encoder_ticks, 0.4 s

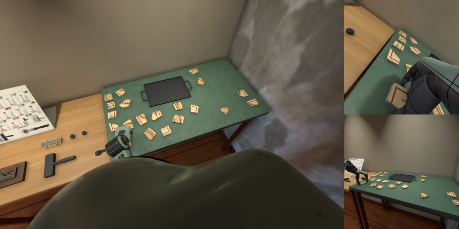R joints 0 -9 115 -17 -74 28, 511 -38 22, 0 0 -100, 89 -46 0, 47, tips 19 11 149, 20 102 150, 8 53 89, -13 48 80. Torso joints 744. Base. Camera 84 -43 850, 41 -33 -85, -62 -78 0
2044,1948,3360,1854,1211,2364,47,19,11,149,20,102,150,8,53,89,-13,48,80,744,0,0,2048

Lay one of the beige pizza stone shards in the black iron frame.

2044,1948,3353,1853,1217,2366,47,20,11,149,20,102,150,8,53,89,-13,48,80,744,0,0,2048
